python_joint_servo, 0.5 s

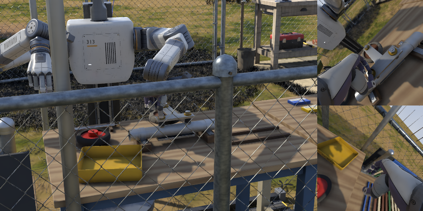R joints 81 44 -57 102 -121 95 -132, 604 -209 222, 0 0 -100, 100 -1 0, 48, tips 15 15 124, 24 78 125, 6 79 125, -10 40 66, -21 39 60. L joints 100 12 -116 46 128 -114 -156, 587 171 102, 0 0 -100, 99 -12 0, 4, tips 17 -33 106, 18 -61 107, 6 -43 72, -10 -40 63, -21 -40 57. Torso joints 595. Base. Camera 2090 -86 651, -94 16 -31, 17 98 -2
right.servo_j([1.422, 0.762, -0.994, 1.781, -2.112, 1.653, -2.304])
right.gripper.move(0.048)
right.move_thumb(0.015, 0.015, 0.124)
right.move_index(0.024, 0.078, 0.125)
right.move_middle(0.006, 0.079, 0.125)
right.move_ring(-0.010, 0.040, 0.066)
right.move_little(-0.021, 0.039, 0.060)
left.servo_j([1.742, 0.217, -2.030, 0.795, 2.239, -1.994, -2.723])
left.gripper.move(0.004)
left.move_thumb(0.017, -0.033, 0.106)
left.move_index(0.018, -0.061, 0.107)
left.move_middle(0.006, -0.043, 0.072)
left.move_ring(-0.010, -0.040, 0.063)
left.move_little(-0.021, -0.040, 0.057)
torso.move(0.595)
base.move(0.000, 0.000, 0.000)

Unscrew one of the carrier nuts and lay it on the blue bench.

right.servo_j([1.423, 0.761, -0.994, 1.780, -2.112, 1.654, -2.304])
right.gripper.move(0.049)
right.move_ring(-0.010, 0.040, 0.067)
left.servo_j([1.761, 0.537, -1.955, 1.072, 2.501, -1.476, -1.728])
left.gripper.move(0.000)
left.move_thumb(0.018, -0.039, 0.104)
left.move_index(0.019, -0.054, 0.104)
left.move_middle(0.007, -0.043, 0.066)
left.move_ring(-0.010, -0.040, 0.058)
left.move_little(-0.021, -0.039, 0.053)
